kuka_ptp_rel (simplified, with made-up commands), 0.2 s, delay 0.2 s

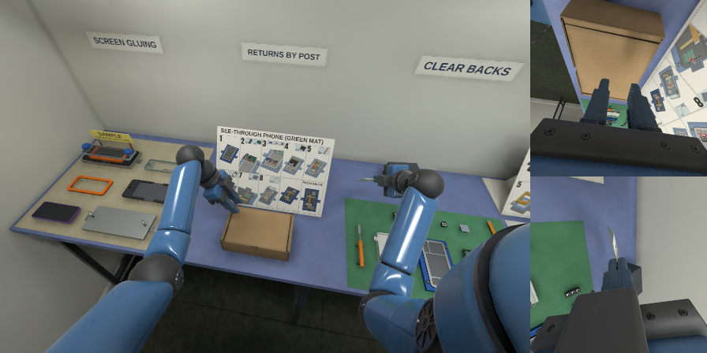R joints 44 14 106 22 -82 -115, 536 -533 196, 69 -13 -71, 69 -18 70, 0. L joints -17 41 59 30 -104 -92, 592 -57 150, -22 -45 -87, 90 -44 0, 28. Torso joints 758. Base. Camera 106 -22 829, 64 -18 -75, -27 -96 0

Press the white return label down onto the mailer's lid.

R: PTP_REL {A1 -6.30, A2 -4.16, A3 6.85, A4 -6.67, A5 -2.69, A6 5.04}
R: GRIP(3.1)
